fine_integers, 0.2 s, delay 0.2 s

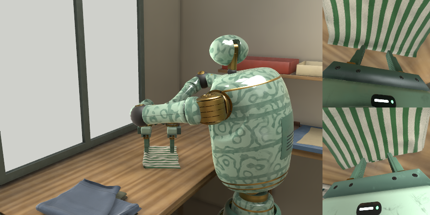R 449 -58 50, 0 0 -100, 51 -86 0, 62. L 560 7 51, -1 0 -100, -51 86 1, 60. Base. Camera -390 1366 685, 52 -82 -25, -84 -53 -1
44927,-5755,4959,-30277,-8291,41,6160,56032,740,5068,8292,-30214,-91,6040,0,0,0

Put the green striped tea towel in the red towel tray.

44899,-5751,4734,-30261,-8281,-24,6159,55996,772,4865,8294,-30244,-70,6040,-3,-2,0
